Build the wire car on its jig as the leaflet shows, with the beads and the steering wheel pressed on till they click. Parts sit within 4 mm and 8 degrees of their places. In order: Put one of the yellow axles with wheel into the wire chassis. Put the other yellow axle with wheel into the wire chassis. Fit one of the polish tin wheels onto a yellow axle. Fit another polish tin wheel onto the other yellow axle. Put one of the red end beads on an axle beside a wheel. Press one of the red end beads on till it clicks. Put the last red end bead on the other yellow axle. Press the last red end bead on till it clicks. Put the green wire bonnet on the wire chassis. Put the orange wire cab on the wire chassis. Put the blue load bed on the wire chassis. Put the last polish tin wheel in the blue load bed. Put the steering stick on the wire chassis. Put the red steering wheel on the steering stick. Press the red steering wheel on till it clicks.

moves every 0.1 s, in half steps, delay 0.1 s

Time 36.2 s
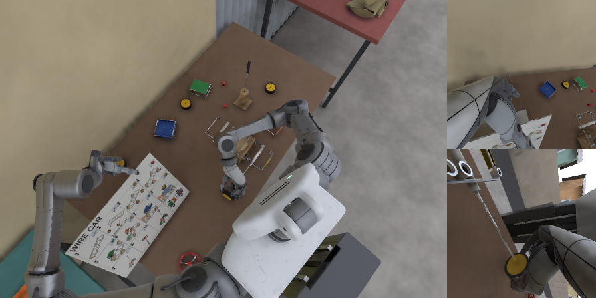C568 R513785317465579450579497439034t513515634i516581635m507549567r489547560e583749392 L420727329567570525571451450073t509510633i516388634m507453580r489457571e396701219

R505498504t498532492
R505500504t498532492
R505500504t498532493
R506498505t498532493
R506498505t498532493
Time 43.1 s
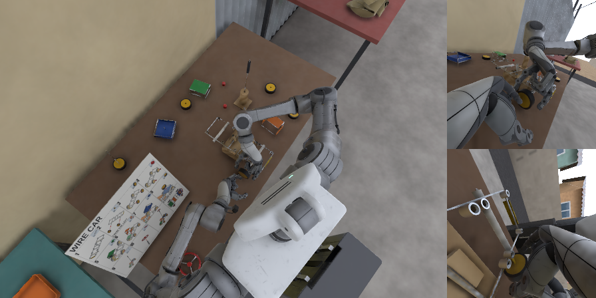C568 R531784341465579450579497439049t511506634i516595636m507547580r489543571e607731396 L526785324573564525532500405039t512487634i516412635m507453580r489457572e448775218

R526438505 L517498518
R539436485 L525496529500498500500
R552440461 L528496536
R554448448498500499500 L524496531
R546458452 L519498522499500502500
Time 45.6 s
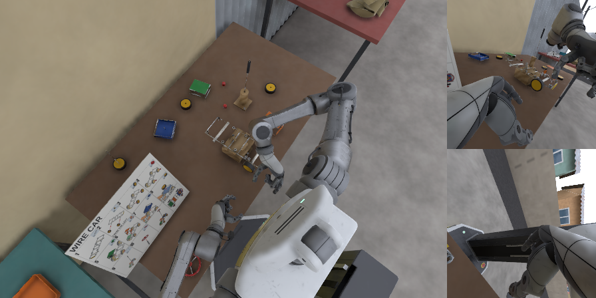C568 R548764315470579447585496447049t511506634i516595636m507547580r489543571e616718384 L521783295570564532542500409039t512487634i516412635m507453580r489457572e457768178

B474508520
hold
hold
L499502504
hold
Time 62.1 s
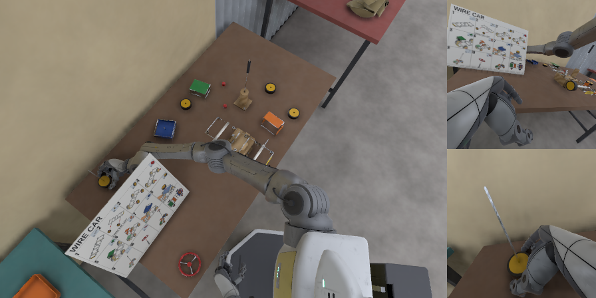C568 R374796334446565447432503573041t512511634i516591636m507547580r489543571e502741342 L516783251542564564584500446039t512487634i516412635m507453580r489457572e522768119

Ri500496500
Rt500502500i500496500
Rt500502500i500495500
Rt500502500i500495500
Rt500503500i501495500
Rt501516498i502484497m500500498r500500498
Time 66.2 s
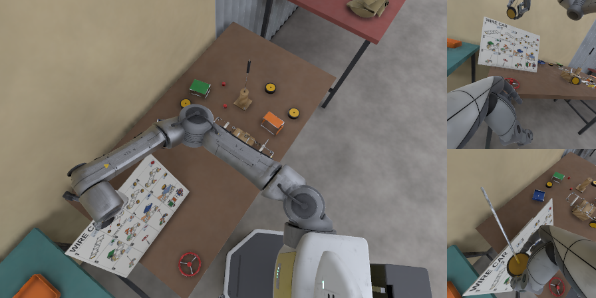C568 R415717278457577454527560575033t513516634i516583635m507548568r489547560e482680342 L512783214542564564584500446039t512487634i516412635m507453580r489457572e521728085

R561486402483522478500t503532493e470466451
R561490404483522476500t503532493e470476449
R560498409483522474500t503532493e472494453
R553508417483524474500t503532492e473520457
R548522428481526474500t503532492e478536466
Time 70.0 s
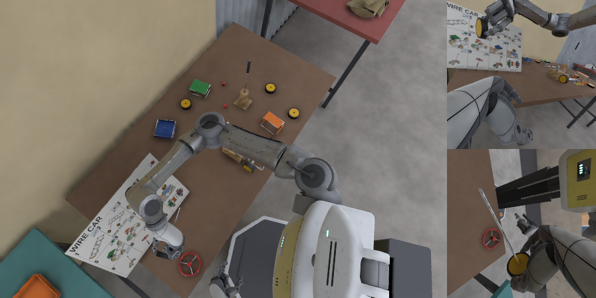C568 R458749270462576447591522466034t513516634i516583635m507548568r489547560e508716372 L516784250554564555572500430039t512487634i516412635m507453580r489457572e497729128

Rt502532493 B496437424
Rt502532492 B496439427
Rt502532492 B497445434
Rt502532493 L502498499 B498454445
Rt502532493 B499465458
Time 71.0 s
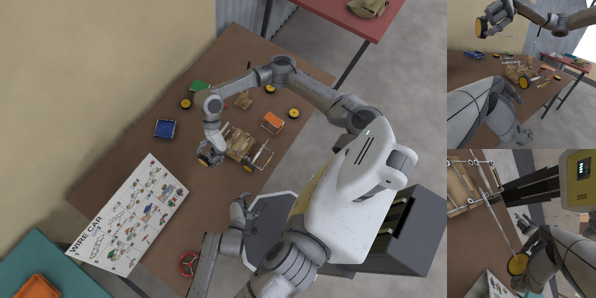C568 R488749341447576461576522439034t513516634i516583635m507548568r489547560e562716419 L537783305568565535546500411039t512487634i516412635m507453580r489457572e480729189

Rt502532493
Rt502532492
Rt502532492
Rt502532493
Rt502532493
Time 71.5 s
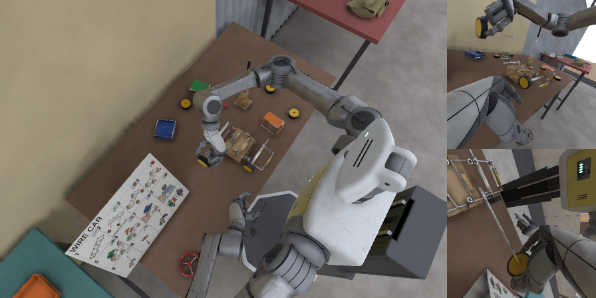C568 R488749341447576462576522439034t513516634i516583635m507548568r489547560e562716419 L536783305568564535546500411039t512487634i516412635m507453580r489457572e480729188

Rt502532493
Rt502532492
Rt502532492e498520491
Rt502532493e499554476
Rt502532493e498580460
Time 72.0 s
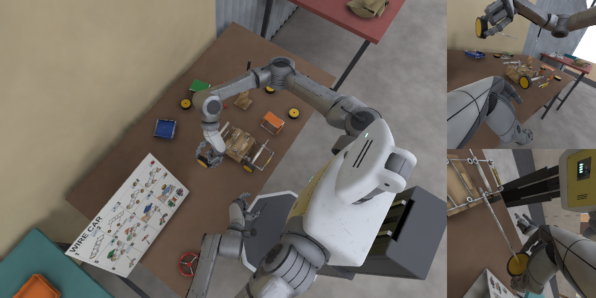C568 R488749341447576462576522439034t513516634i516583635m507548568r489547560e562717419 L536784305568564535546500411039t512487634i516412635m507453580r489457572e480729188

Rt502532493e495586449
Rt502532492e492584442
R502498499t502532492e490578435
Rt502532493e488574429
Rt502532493e486566426
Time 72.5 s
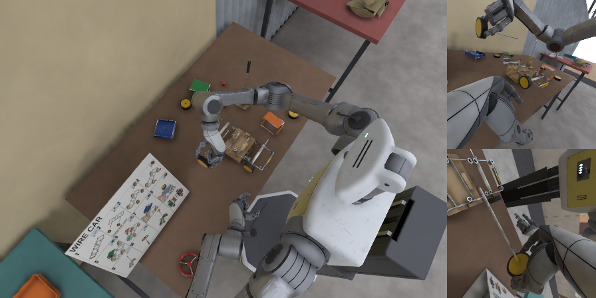C568 R488749341447575461576522439034t513516634i516583635m507548568r489547560e560742402 L536783305568564535546500411039t512487634i516412635m507453580r489457572e480729188

Rt502532493e489542448
Rt502532492
Rt502532492
Rt502532493
Rt502532493
R499506498t502532493
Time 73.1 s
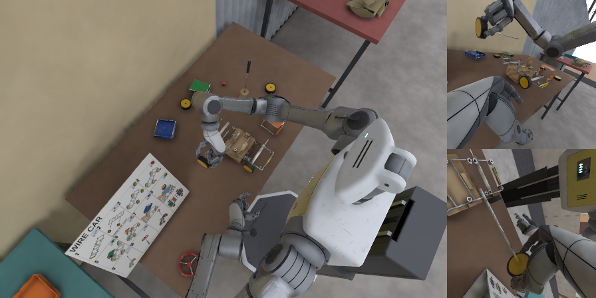C568 R488749341447576462576522439034t513516634i516583635m507548568r489547560e559747396 L536784305568564535546500411039t512487634i516412635m507453580r489457572e480729188

R486528498496500495500t502532492e499490508
R472554499493500490500t502532492e497480517
R457576502491500487500t502532493e488484504
R448588501488500487500t502532493
R448592496488500487500t502532493
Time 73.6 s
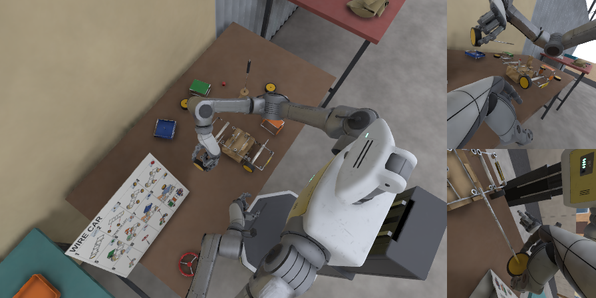C568 R481762340453578458578513438034t513516634i516583635m507548568r489547560e557745396 L536784305568564535546500411039t512487634i516412635m507453580r489457572e480729188

R449592495489500485500t502532492e462484471
R450592497491500487500t502532492e451468474
R458582506492500489500t502532493e454472467
R485554523t502532493
R510524530499502498500t502532493
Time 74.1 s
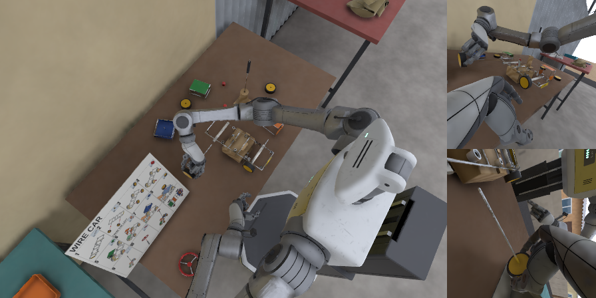C568 R469784340464578449579497439034t513516634i516583635m507548568r489547560e547741388 L536784305568564535546500411039t512487634i516412635m507453580r489457572e481729188

R515506524500502500500t502532492
Rt502532492
Rt502532493
Rt502532493
Rt502532493
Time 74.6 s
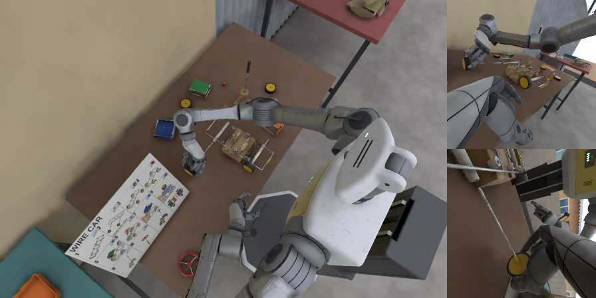C568 R470786344464578449579497438034t513516634i516583635m507548568r489547560e549741390 L536784305568564535546500411039t512487634i516412635m507453580r489457572e481729188

R507498502t502532492
R508498504498500501500t502532492
R509498506t502532493
R508498504t502532493
R506498505t502532493
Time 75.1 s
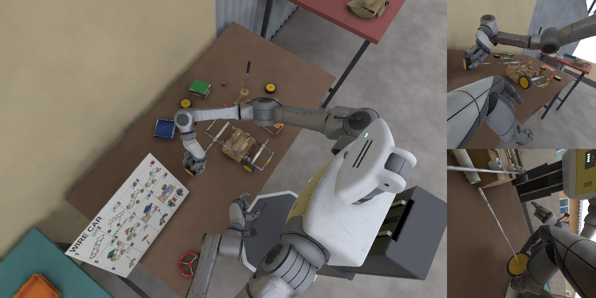C568 R471786344463578449579497438034t513516634i516583635m507548568r489547560e550742391 L536783305568564535546500411039t512487634i516412635m507453580r489457572e481729188

R505496504t502532492
R505496504t502532492
R505498504t502532492
R506498505t502532493
R506498505t502532493
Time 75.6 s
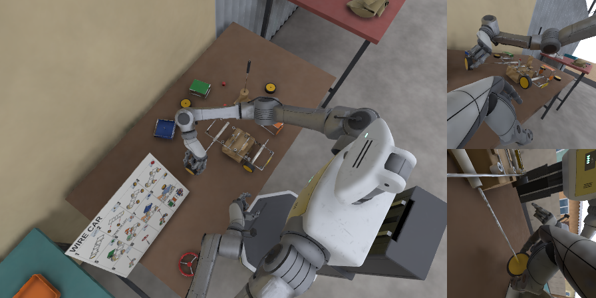C568 R472786345463578449579497438034t513516634i516583635m507548568r489547560e551742391 L536784305568564535546500411039t512487634i516412635m507453580r489457572e481729188

R506498505t502532493
R505498504t502532492
R505498504t502532492
R505498504t502532493
R508498507t502532493
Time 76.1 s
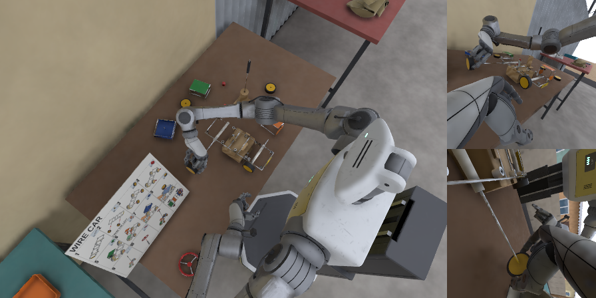C568 R473786346463578449579497438034t513516634i516583635m507548568r489547560e552742392 L536784305568564535546500411039t512487634i516412635m507453580r489457572e481729188

R508498507t502532493
Rt502532492
Rt502532492
Rt502532493
Rt502532493
R506496505t502532493 L498498507
R519498523t502532492 L478496524500496500500
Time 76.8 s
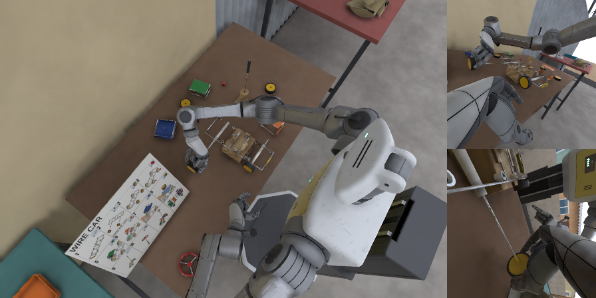C568 R473786347463578449579497438034t513516634i516583635m507548568r489547560e553743393 L536784305568564535546500411039t512487634i516412635m507453580r489457572e480729189

R532498541t502532492 L458494544500494500500
R539500553t501532493 L441490561500492500500
R542498554t501532493 L430490571500492500500
R543498555t501532493 L424490573501490502500
R542498554t501532492 L424490573501490502500
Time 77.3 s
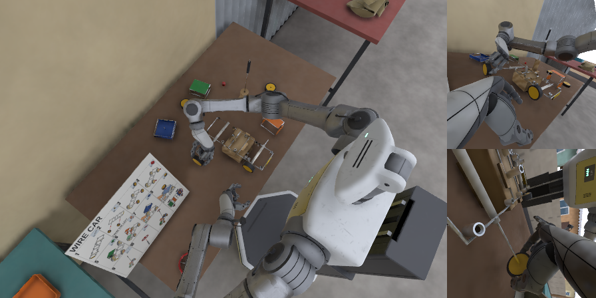C568 R481786358463578449579497438034t513516634i516583635m507548568r489547560e562744402 L522782318566564539551499414039t512487634i516412635m507453580r489457572e472729200

R537498547t501532492 L426490572501488502500
R531498539t501532493 L427492573500488500500
R525500531t501532493 L427496573500486500500
R519500523t501532493 L430500576500484503500
R511498512t501532492 L436510579500480503500
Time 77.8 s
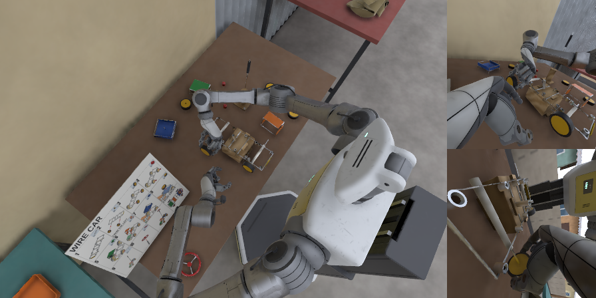C568 R489786369463578449579497438034t513516634i516583635m507548568r489547560e569744407 L502781337562564545559499419039t512487634i516412635m507453580r489457572e465730214

Rt501532492 L448520578501478502500
Rt501532493 L460524567501478502500
Rt501532493 L469520550501482502500
Rt501532493 L485512526501488502500
Rt501532492
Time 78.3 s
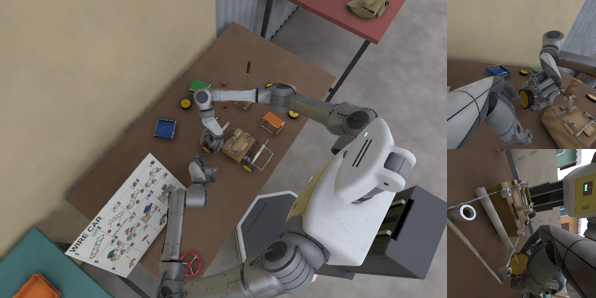C568 R490786370463578449579497438034t513516634i516583635m507548568r489547560e569744408 L491785354555564554570500429039t512487634i516412635m507453580r489457572e468741223

Rt501532492
Rt501532493
R503498500t500522496i502479496
Rt500505500i500495500
Rt500499500i500501500
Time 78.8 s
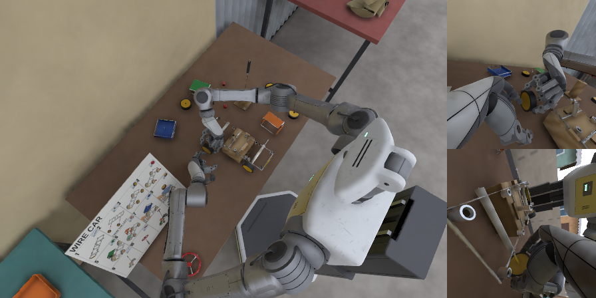C568 R490786370463578449579497438036t513514634i516584636m507548568r489547560e569744408 L490786355553564556572500431039t512487634i516412635m507453580r489457572e470744224

hold
hold
Rt500499500i500501500
Rt499497500i500503500
Rt499494500i500507500m500499505r500498504
Rt499493500i500509500m500499506r500497507
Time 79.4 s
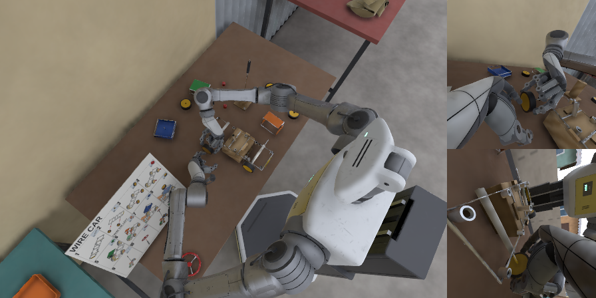C568 R490786370463578449579497438040t512511634i516587636m507548568r489547560e569744408 L490786355553564556572500431039t512487634i516412635m507453580r489457572e470744224

Rt499492500i500510500m500500506r500497507
Rt499492500i500509500m500500506r500499506
Ri500506500m500500506r500500504
hold
Rm500500502
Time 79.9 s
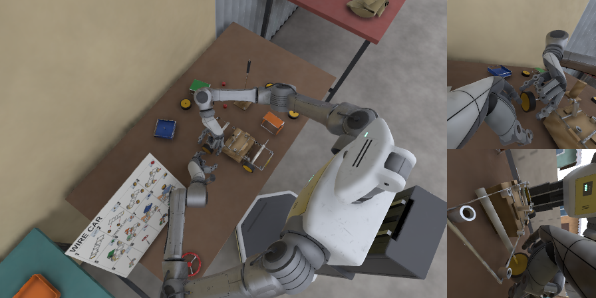C568 R490786370463578449579497438057t510500634i516601636m507547579r489544570e569744408 L490786355553564556572500431039t512487634i516412635m507453580r489457572e470744224

Rr500500501
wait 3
R504492502
R511470512
R523446518 L505498504
R541430505 L515498517498500501500
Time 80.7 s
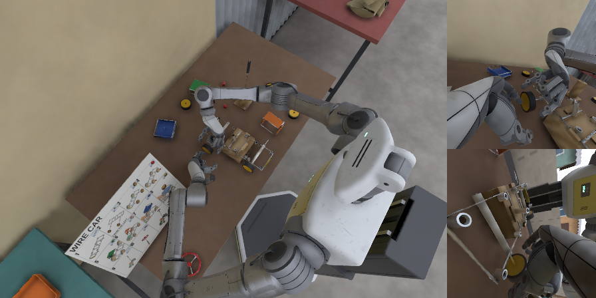C568 R491783372463578449579497438058t510500634i516601636m507547580r489544571e570743409 L490786355553564556572500431039t512487634i516412635m507453580r489457572e470744224

R559428482e546486538 L523498528
R572432462 L526498533
R582434460501500504500 L524498529
R585438480505504516500 L521496525500498500500
R585442507510506527500 L516498518
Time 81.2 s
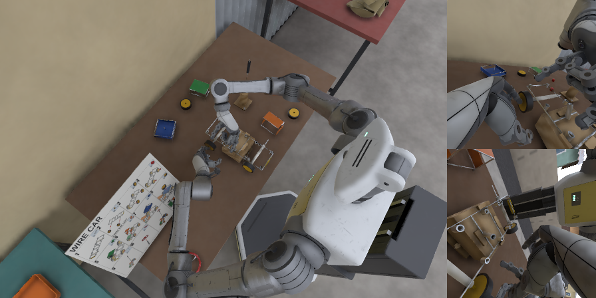C568 R507765366460578451578501437058t510500634i516601636m507547580r489544571e583741418 L495786362553564555572500431039t512487634i516412635m507453580r489457572e472749230

R582444524512508533500 L516498515
R578448529513508535500 L510498510
R575452532515506534500e610482521 L502496499
R571456532519506533500 L491494484
R568462535522504531500 L479492471
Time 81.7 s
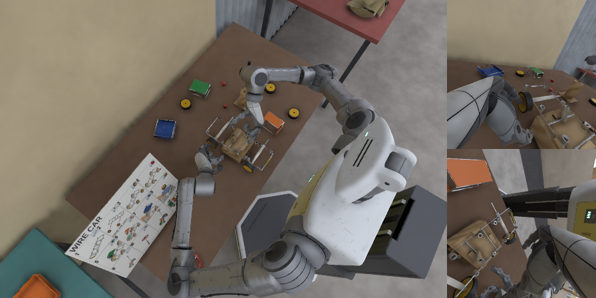C568 R526752374435568465568531434058t510500634i516601636m507547580r489544571e611737427 L497785364553564555573500431039t512487634i516411635m507453580r489457572e474751233

R565470534526502528500 L475490466
R560476535527500527500 L482492476
R556482539529500526500
R554486540532498524500
R551490539533496521500 L502500499
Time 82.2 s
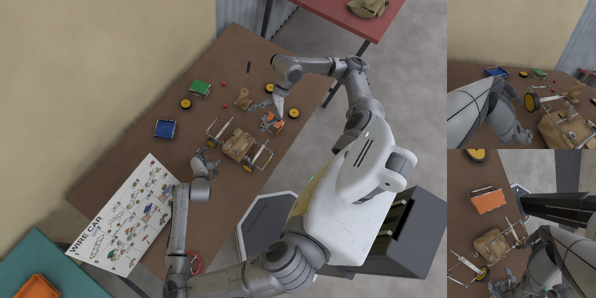C568 R541745384419556481555562445058t510500634i516601636m507547580r489544571e638727429 L493784359553564555572500431039t512487634i516411635m507453580r489457572e471747228

R548492539534496520500
R544496540535494517500e583468478
R542500541536494516500e574472473
R540504540537492513500
R538506542538492512500
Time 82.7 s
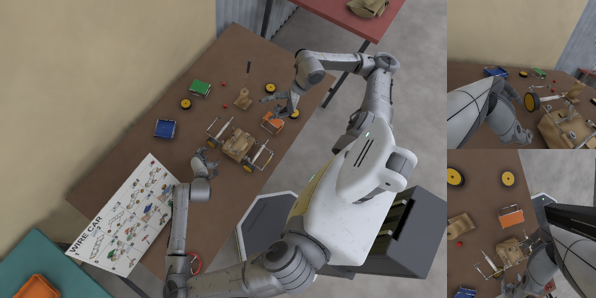C568 R553744397411545493545585473058t510500634i516601636m507547580r489544571e665716422 L493784359553564555572500431039t512487634i516411635m507453580r489457572e471747228

R535508541537490510500
R535512541538490507500
R532514541539490506500
R531516542538488504500
R529516543537488503500
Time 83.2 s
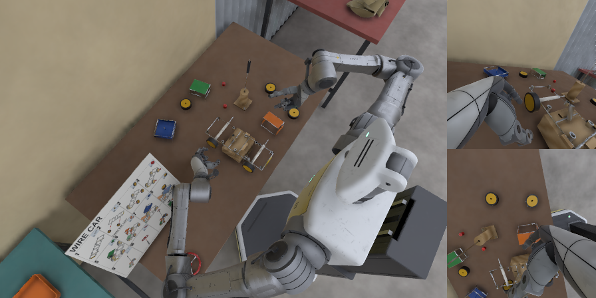C568 R561747408408540497540592508058t510500634i516601636m507547580r489544571e680711413 L493784359553564555572500431039t512487634i516411635m507453580r489457572e471747228

R528520544538488502500
R525522544537486500500
R524524542538486497500
R522526543538486497500e521512472
R519528543536486496500e521516475
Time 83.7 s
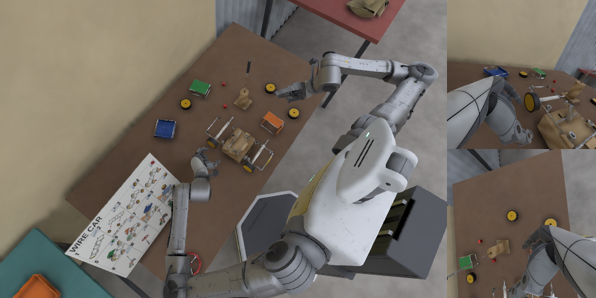C568 R567753420409541498536583542058t510500634i516601636m507547580r489544571e688711405 L493784359553564555572500431039t512487634i516411635m507453580r489457572e471747228

R519530543536484496500e515512477
R519532543535484494500
R516532543535484494500
R515534544534484492500
R513538545534484492500
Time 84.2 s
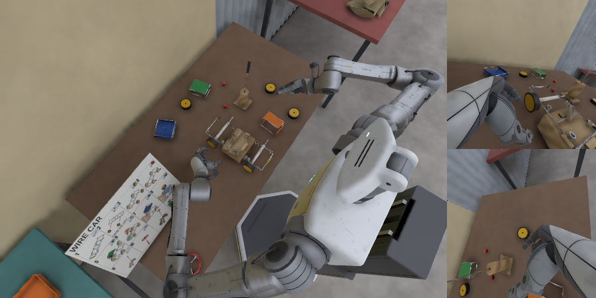C568 R571760430411545498532566568058t510500634i516601636m507547580r489544571e692712401 L493784359553564555572500431039t512487634i516411635m507453580r489457572e471747228

R512540546535482490500
R510542545535482490500
R508544544533482488500
R506546545532482489500
R506546545532482489500
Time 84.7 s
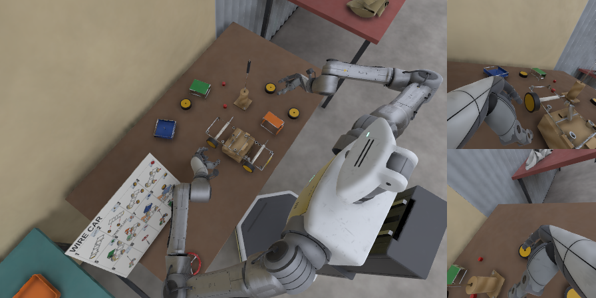C568 R574773444416555498522537590058t510500634i516601636m507547580r489544571e691713401 L493784359553565555573500431039t512487634i516411635m507453580r489457572e471747228

R506546545533480488500
R506546545532480486500e488540497
R505546544531482488500e489554488
R504542536527484490500e488558484
R504534529524488492500e489546488
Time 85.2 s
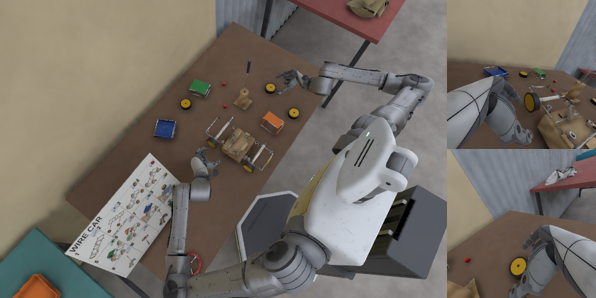C568 R576785456423564500507509599058t510500634i516601636m507547580r489544571e689722400 L493784359553565555572500431039t512487634i516411635m507453580r489457572e471747228

R501518514e492528493
Re496512498
R499498498500500500500
hold
hold
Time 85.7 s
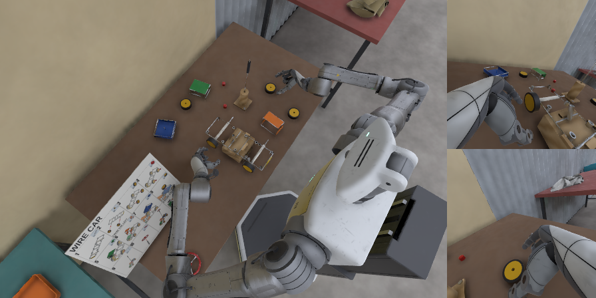C568 R576788458424565501504503600058t510500634i516601636m507547580r489544571e688725399 L493784359553564555572500431039t512487634i516411635m507453580r489457572e471747228

hold
R500496497
L499498496
R498496497
hold
L499498498
hold
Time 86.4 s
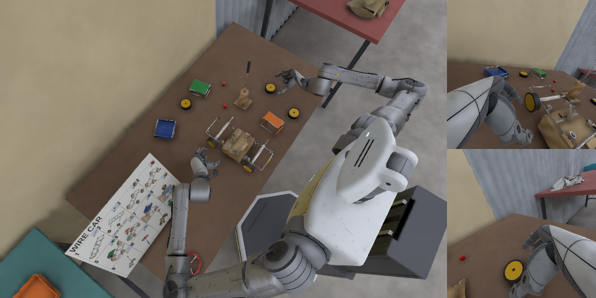C568 R576788458424565501504503600058t510500634i516601636m507547580r489544571e688725399 L493784359553564555572500431039t512487634i516411635m507453580r489457572e471746227

hold
R492512499t501503500i500497500e490534490
R477532499502502499500t501504500i500496500e477570479
R468542501i500496500e468584476
R469538498t501504500i500496500e466574478
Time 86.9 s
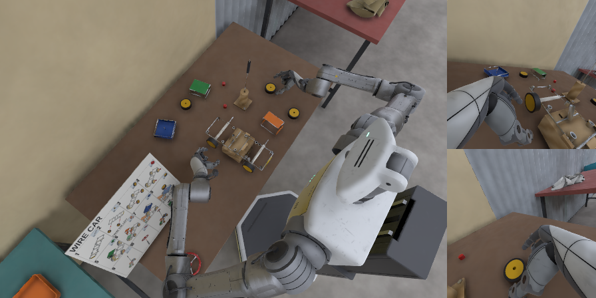C568 R574791458425566502505503600054t511503634i516599636m507547580r489544571e686731397 L493784359553565555572500431039t512487634i516411635m507453580r489457572e471746227

R480524497t501504500i500496500e477548485
R492510496t501504500i500496500e490522493
Rt501504500i500496500e496506498
Rt501504500i500496500
Rt501504500i500496500
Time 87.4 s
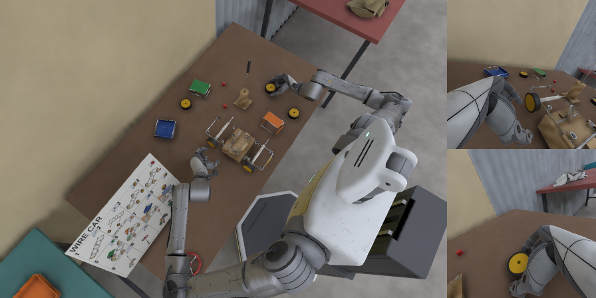C568 R569797458425566502505503600044t512509634i516592636m507547580r489544571e681742394 L492784359553565555572500431039t512487634i516411635m507453580r489457572e471746227

Rt501503500i500496500
Rt501503500i500495500
Ri500495500
Rt501503500i500495500
Rt500498500i500499500
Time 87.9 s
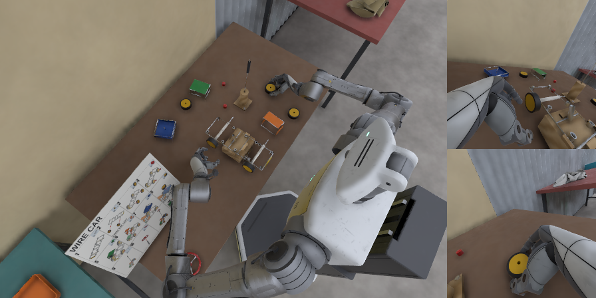C568 R569797458425566502505503600036t512513634i516585636m507547580r489544571e681742394 L492784359553564555572500431039t512487634i516411635m507453580r489457572e471746227

Rt500506500i500493499r500500499
Rt501517498i502484497m500500497r500500497
Rt502527496i503475495
Rt502526496m500500497r500500497
Rt502527495i502474494m500500497r500500497
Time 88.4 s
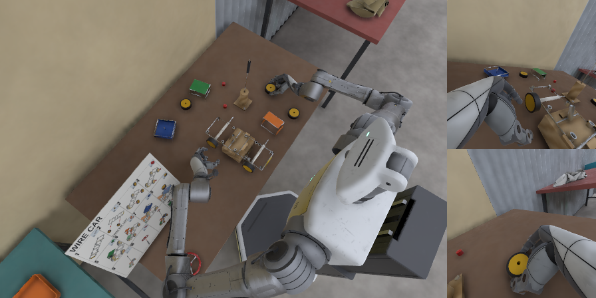C568 R569797458425566502505503600034t513515634i517582635m507547577r489544568e681742394 L492784359553564555572500431039t512487634i516411635m507453580r489457572e471746227

Rt502527495i502475494m500500497r500500497
Rt502527495m500500497r500500497
Rt502527495m500500497r500501497
R500478497497500500500t502527495m500500497r500501497
R498450497496502501500t502527495m500500497r500501497
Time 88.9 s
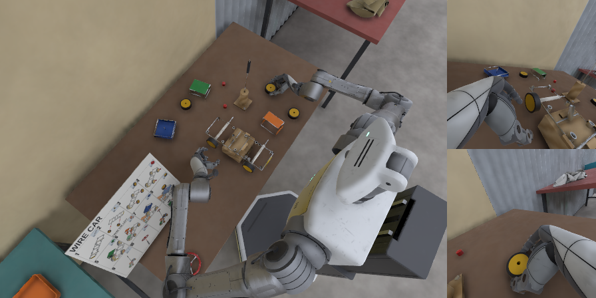C568 R569796458425566502505504600034t513515634i517582635m507547572r489545563e682741394 L492784359553565555572500431039t512487634i516411635m507453580r489457572e471746227

R490432490487506499500t502527495m500500497
R482428479476512501500t502527495m500501497r500501498
R477428472468518501500t502527495
R475430469467518499500t502527495r500501499
R475430469466518498500t502527495
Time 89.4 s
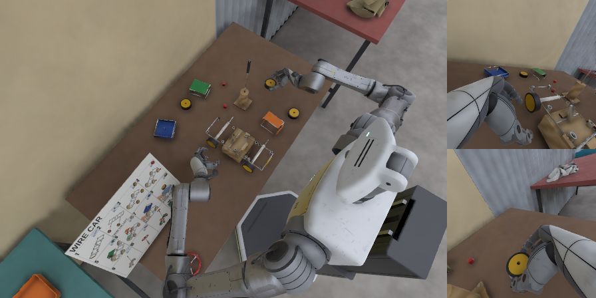C568 R565779453424565497517523596034t513515634i517582635m507548568r489546560e681735400 L492784359553564555572500431039t512487634i516411635m507453580r489457572e471746227

R474430472466518498500t502527495
R476430471466520500500t502527495
R476430471466518500500t502527495
R476432471467518499500t502527495
R475432469466518498500t502527495e450488547
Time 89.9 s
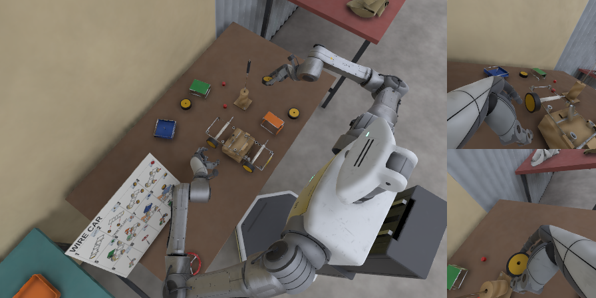C568 R559761446424564491532550581034t513515634i517582635m507548568r489546560e673731410 L492784359553565555572500431039t512487634i516411635m507453580r489457572e471746227

R476430471466518498500t502527495
R474430472464518499500t502527495
R474432472466518500500t502527495
R476432471466518500500t502527495
R476432471466518500500t502527495
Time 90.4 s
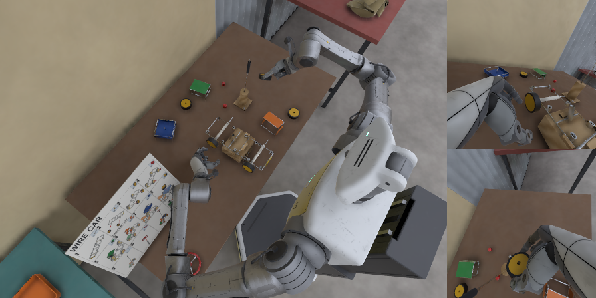C568 R553746439422561486543568559034t513515634i517582635m507548568r489546560e662728419 L492784359553565555572500431039t512487634i516411635m507453580r489457572e471746227

R475436469466518500500t502527495
R473446470467518499500t502527495e452468535
R472458469467518499500t502527495e462460533
R473480470466520500500t502527495e472470523
R472506469464520502500t502527495e475498511
